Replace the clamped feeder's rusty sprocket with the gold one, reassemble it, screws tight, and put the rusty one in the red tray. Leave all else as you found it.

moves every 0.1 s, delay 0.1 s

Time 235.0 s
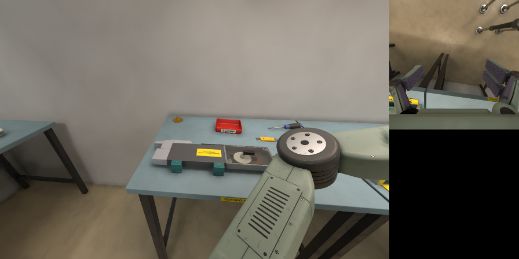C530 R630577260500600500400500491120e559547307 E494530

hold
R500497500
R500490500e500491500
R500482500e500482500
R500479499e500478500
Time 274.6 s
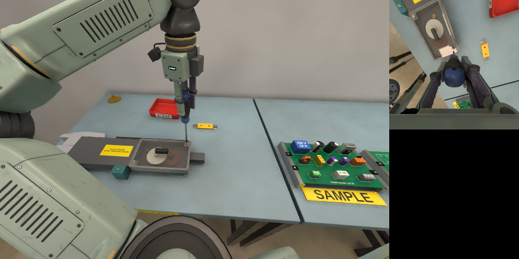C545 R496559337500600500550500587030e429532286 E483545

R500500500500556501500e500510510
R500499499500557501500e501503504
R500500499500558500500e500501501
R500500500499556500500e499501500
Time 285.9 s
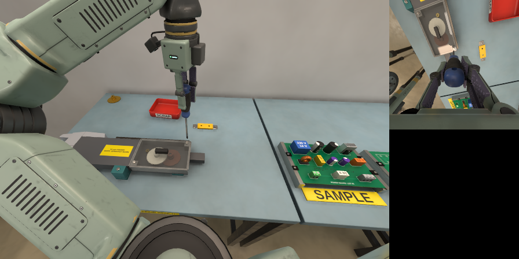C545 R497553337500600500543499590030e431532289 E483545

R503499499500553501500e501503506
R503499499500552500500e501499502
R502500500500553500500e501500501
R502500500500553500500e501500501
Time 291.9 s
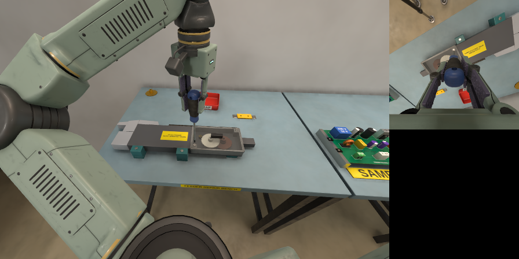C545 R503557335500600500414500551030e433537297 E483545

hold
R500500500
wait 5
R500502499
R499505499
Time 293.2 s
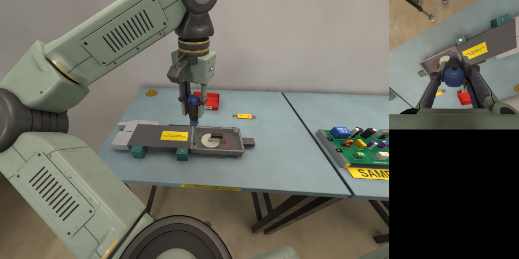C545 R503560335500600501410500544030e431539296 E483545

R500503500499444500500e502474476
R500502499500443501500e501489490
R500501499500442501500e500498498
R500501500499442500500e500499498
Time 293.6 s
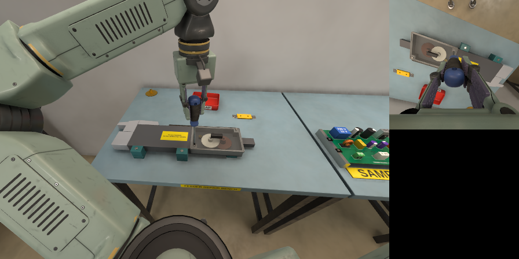C545 R503561335500600500407500464030e432530288 E483545

R500501500499441500500e501497497
R500501500500443500500e500501501
R500501500500443500500e499502502
R500501500500443500500e500500500
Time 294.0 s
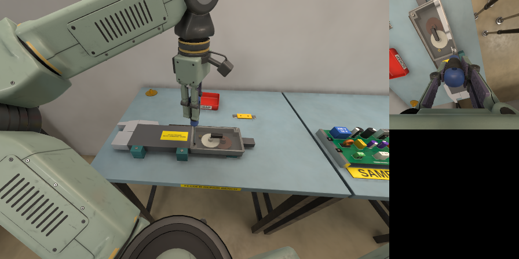C545 R503560335500600500469500405030e432529288 E483545

R500501500500443500500e500501501
R500501500500443500500e500501501
R500501500500442500500e500500501
R500501500500444501500e500500500
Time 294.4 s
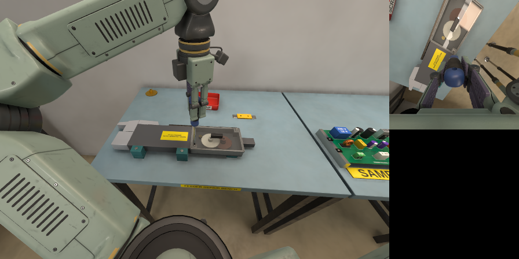C545 R503560335500600500554500416030e432530288 E483545

R500501501499443501500e500500500
R499501501499442500500e500502502
R499501500500442500500e499502501
R500501500500443501500e500500500
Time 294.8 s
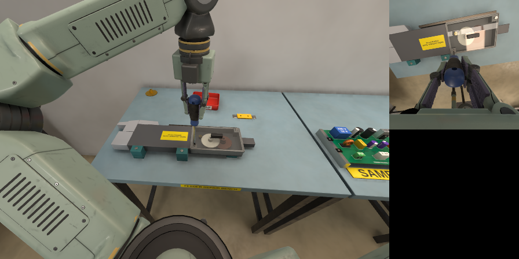C545 R503560335501600500599499486030e432530288 E483545

R500501500499442501500e501498499
R499501500499442501500e500501502
R499501500499443501500e500501502
R499501500499447501500e501496498
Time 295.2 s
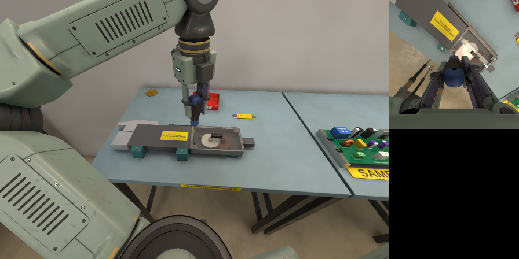C545 R503560335500600500573499568030e432530288 E483545

R499499500499469501500
R500498500499495501500
R500497499499525501500
R500498499500547500500
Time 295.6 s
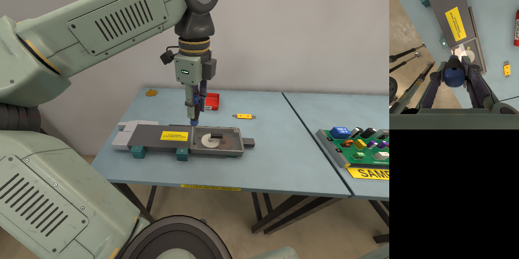C545 R503560335500600500550500586030e432529288 E483545

R500500500500556500500e498527524
R500500500500558500500e500517516
R500500500500556500500e501505505
R500500500500557500500e500501501
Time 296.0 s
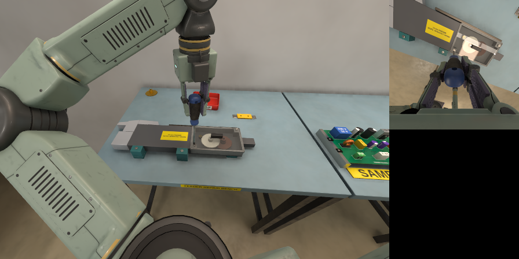C545 R503560335500600500598500521030e432538296 E483545

R500500500500556500500e500497497
R500500500500557500500e500497497
R499499499500558500500e500499499
R499499500500558500500e499502501
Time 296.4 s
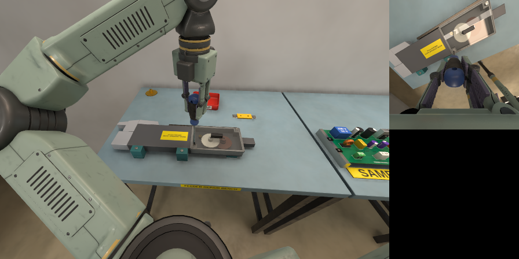C545 R503559335500600500579500439030e432537296 E483545

R500500500500557500500e500502502
R500500500500556500500e500502502
R500500500500557500500e500501501
R500500500500557500500e500499499
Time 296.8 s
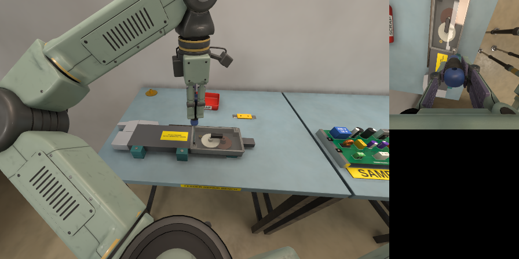C545 R503560335500600500504500400030e432538297 E483545

R500500500500556500500e500498498
R499499500500557500500e500498498
R499500500500556500500e500498498
R500500500500557500500e500500500
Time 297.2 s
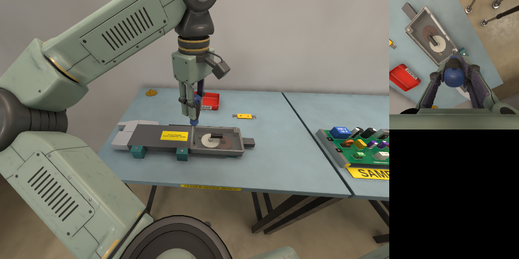C545 R503559335500600500427500432030e432538296 E483545

R500500500500557500500e501501502
R500500501500557500500e501502503
R500500501500558500500e501502503
R500500500500553500500e501500501
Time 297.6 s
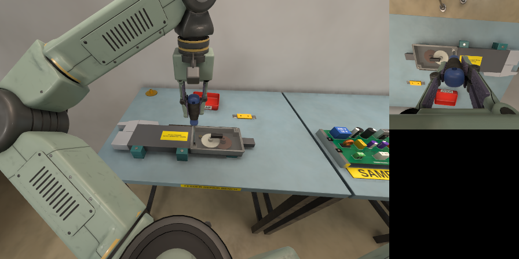C545 R503560335500600500401500512030e432539296 E483545

R500501500500533500500
R500503500e500501500
R500503500
R500502499500500501500
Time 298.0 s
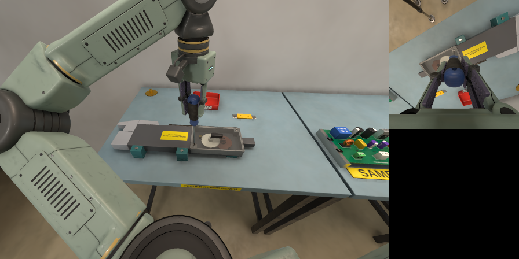C545 R503560335500600500414500550030e431539297 E483545

hold
R500502500
R500502500499496500500
R500501500499475500500
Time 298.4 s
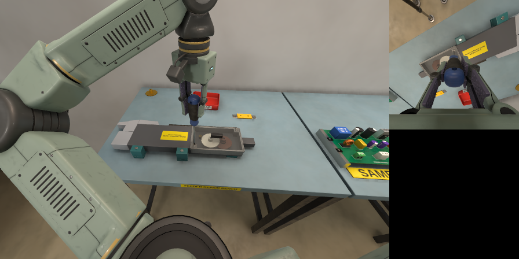C545 R503560335500600500413500550030e432539297 E483545

R500501500500454500500e500474476
R500501500500444500500e501474475
R500501500500443500500e502485486
R500501500500442500500e501494494
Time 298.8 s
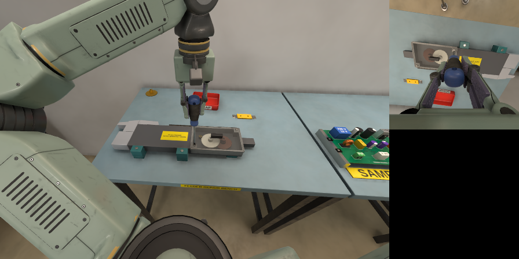C545 R503560335500600500401500484030e432531289 E483545

R500501500500443500500e500501500
R500501500500441500500e499502501
R500501500500443500500e500500500
R500501500500442500500e500499499
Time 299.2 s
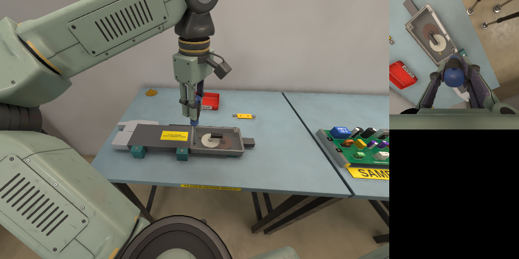C545 R503560335500600500449500414030e432529288 E483545

R500501500500442500500e500500500
R500501500500443500500e499502502
R500501500500443501500e499502502
R500501500500443501500e500500500
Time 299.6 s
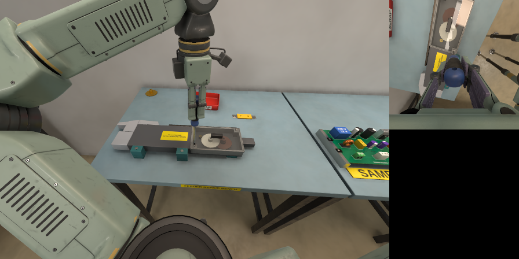C545 R503560335500600500534500406030e432529288 E483545

R499501500500443500500e500502501
R499501500500443500500e500502502
R500501500500443501500e500500501
R500501500500442501500e501498499
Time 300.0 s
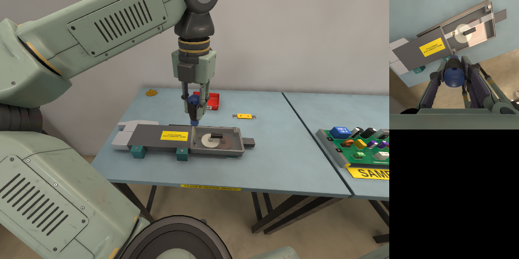C545 R503560335501600500594499465030e432530288 E483545

R500501500500442501500e500501501
R499501501499443500500e500501502
R499501501499442500500e501498500
R500501500500443501500e501497498
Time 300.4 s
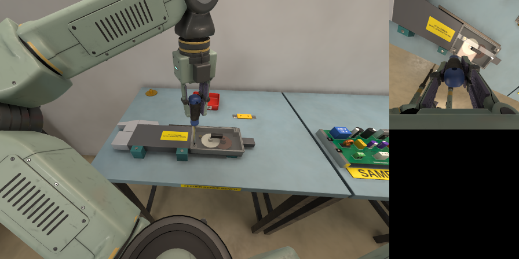C545 R503560335501600500586499550030e432530288 E483545

R500501499500447501500e501499499
R499499500499469500500
R499498500499496500500
R500497499499525501500e499514516
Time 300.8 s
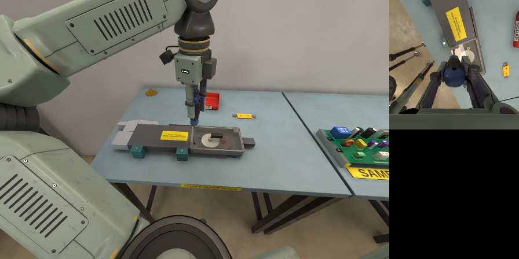C545 R503560335501600500544500590030e432529287 E483545

R500498499500546501500e499521522
R500500501500556500500
R500500500500557500500e500516516
R500500500500557500500e500503504
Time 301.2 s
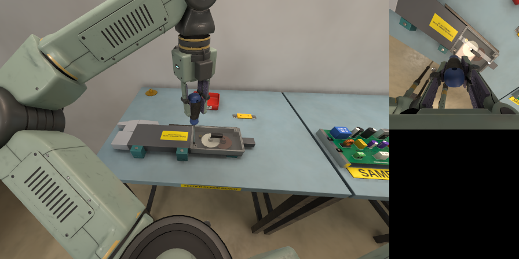C545 R503559335500600500591500541030e432537295 E483545

R500500499500556500500e500498498
R500500499500558500500e500499499
R500500500500558500500e500500500
R500500500500556500500e500501501
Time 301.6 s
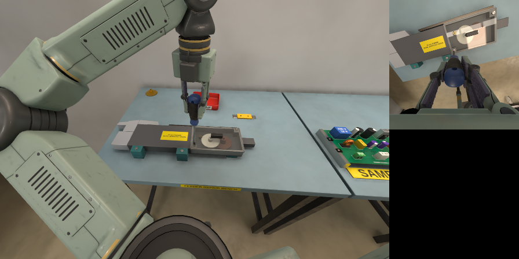C545 R503559335500600500590500457030e432538296 E483545

R500500500500557500500e500502502
R499500500500557500500e500498498
R499500500499557500500e500497497
R500499500500556500500e500500500
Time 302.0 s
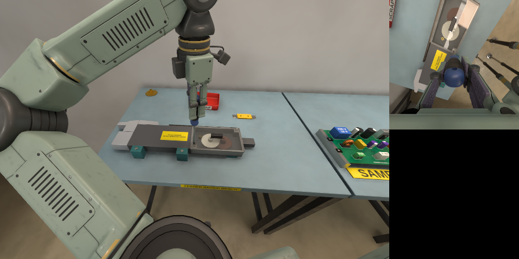C545 R503560335500600500526500403030e432538296 E483545

R500500500500558500500e501501502
R500500500500558500500e500501501
R500500500500557500500e500500500
R500499501500557500500e500500500
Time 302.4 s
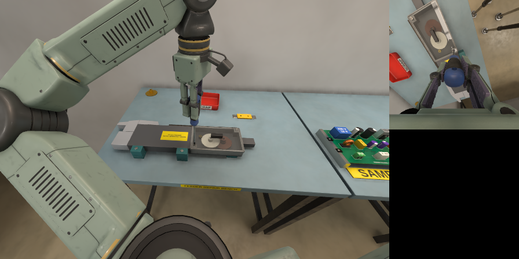C545 R503560335500600500444500417030e432538296 E483545

R500500501500558500500e501500501
R500500500500557500500e500497498
R500500500500557500500e500497497
R500499500500556500500e501499500
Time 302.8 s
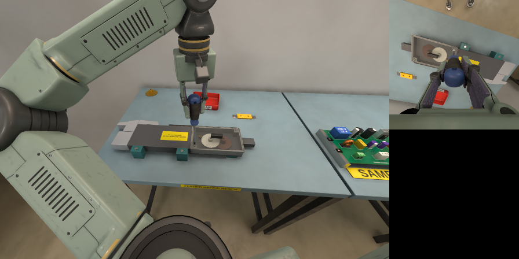C545 R503560335500600500400500490030e432538296 E483545

R500500500500554500500e501504504
R500502500500534500500
R500503500
R500502500500502500500
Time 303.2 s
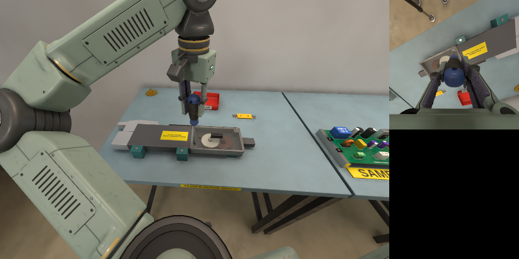C545 R503560335500600500413500550030e432539297 E483545

hold
hold
R500501500500475500500e499485486
R500501500500451500500
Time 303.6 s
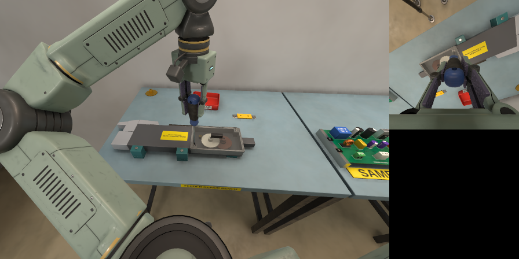C545 R503560335500600500411500546030e432540298 E483545

R500501499500444500500
R500501500500443501500e502483485
R500501500500442501500e501494495
R500501500500442500500e501498498
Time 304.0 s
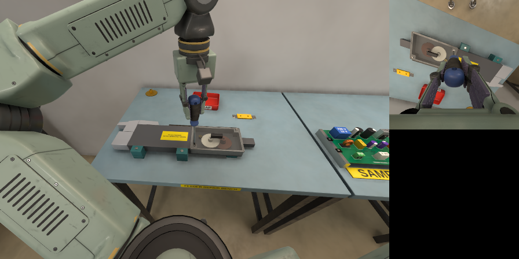C545 R503560335500600500407500462030e432530288 E483545

R499501500500443500500e500501500
R500501500500442500500e499502502
R500501500500443500500e500501501
R500501500500443500500e500500500
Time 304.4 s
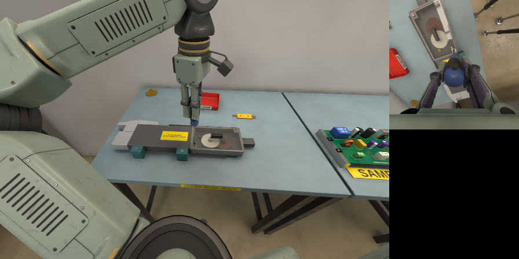C545 R503560335500600500470500405030e432530288 E483545

R499501500500443500500e500500500
R500501500500442500500e500502502
R500501500500444501500e500502502
R500501500500443501500e501500501
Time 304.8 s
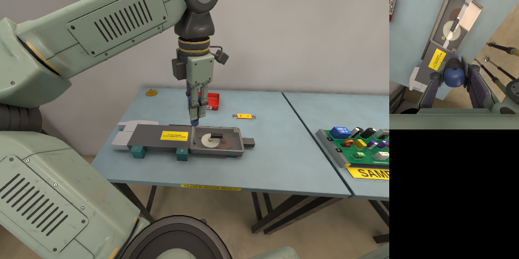C545 R503560335500600500554500416030e432529288 E483545

R499501501500443500500e500502502
R499501501500441500500e500501502
R500501500499442501500e501498500
R500501500500443501500e501496498
